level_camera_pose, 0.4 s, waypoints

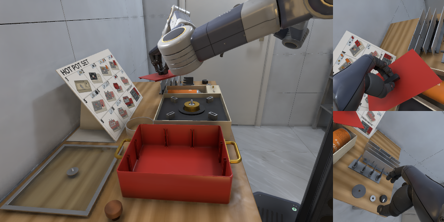R 247 208 1117, 0 100 0, -98 0 20, 69, tips 15 5 124, 24 88 126, 6 88 125, -10 40 65, -21 39 59. L -26 221 869, 0 100 -5, 70 -4 -71, 8, tips 15 -36 123, 24 -59 125, 6 -59 125, -10 -43 56, -22 -42 51. Base. Camera 399, -2 43 90, 100 5 0
R562552529500600500402500520069t500500500i500500500m500500500r500500500l500500500 L494555467500600495570496429008t500500500i500500500m500500500r500500500l500500500 B500500500

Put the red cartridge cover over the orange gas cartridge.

Rl499500499 L505555469498600493534494406000t502475490i498512496m500511495l501501500
